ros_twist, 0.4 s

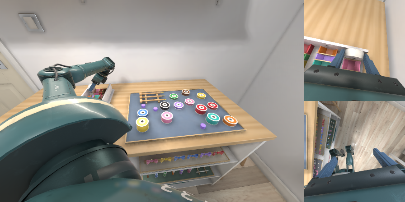R 379 -295 1107, 0 0 -100, 0 -100 0, 110. L 183 791 845, -57 39 -72, 58 82 0, 57. Base. Head 49 37. Camera 87 65 1185, 53 60 -60, 75 -66 0

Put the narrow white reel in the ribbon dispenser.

right_twist: {linear: {x: 0.000, y: 0.000, z: 0.000}, angular: {x: 0.00, y: 0.00, z: 0.00}}
right_gripper: {position: 0.110}
left_twist: {linear: {x: 0.000, y: 0.000, z: -0.014}, angular: {x: 0.00, y: 0.00, z: 0.00}}
left_gripper: {position: 0.047}
cmd_vel: {linear: {x: 0.000, y: 0.000}, angular: {z: 0.000}}
head: {pan: 0.00, tilt: 0.00}
